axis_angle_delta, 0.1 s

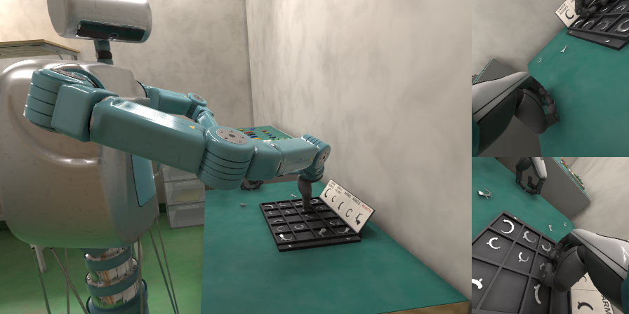R 592 -11 16, 0 0 -100, 29 96 0, 4, tips 17 33 106, 18 60 108, 6 44 69. L 461 225 -4, 0 0 -100, -100 -4 0, 0, tips 18 -38 107, 19 -53 108, 6 -43 74. Base. Camera 338 -770 372, 7 97 -23, 99 -9 -8

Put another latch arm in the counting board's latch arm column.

right position: 0.2 1.7 1.8; rotation: 0.00 0.00 -1.00 6.5; gripper: 0.6; thumb: 0.0 -0.1 0.0; index: 0.0 0.2 0.0; middle: 0.0 0.0 0.1
left position: -0.1 0.0 -0.2; rotation: 0.36 0.92 -0.14 0.3; gripper: 0.0; thumb: 0.0 -0.1 -0.1; index: 0.0 0.2 -0.1; middle: 0.0 0.0 -0.1
base: 0.0 0.0 0.0
